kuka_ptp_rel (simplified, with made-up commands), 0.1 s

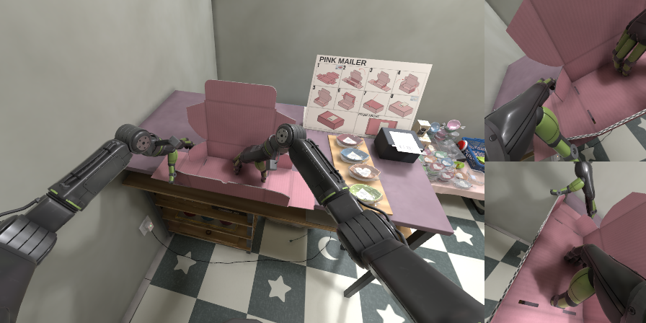R joints 50 4 -35 58 54 -73 -43, 564 2 817, 2 1 -100, 35 93 2, 81, tips 14 -1 124, 21 94 125, 4 96 126, -13 95 121, -28 95 107. L joints 47 40 -45 81 57 -60 18, 575 228 838, -5 -20 -98, -98 19 1, 96, tips 14 37 106, 23 -129 108, 4 -130 108, -13 -131 104, -30 -123 85. Torso joints 393. Base. Head 3 46. Camera 73 6 1368, 71 3 -70, 5 -100 0

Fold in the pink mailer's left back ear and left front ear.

R: PTP_REL {A1 -0.03, A2 0.02, A3 -0.01, A4 0.11, A5 -0.02, A6 -0.02, A7 0.06}
R: GRIP(65.9)
L: PTP_REL {A1 0.60, A2 -0.75, A3 0.06, A4 -1.49, A5 0.41, A6 0.17, A7 -0.75}
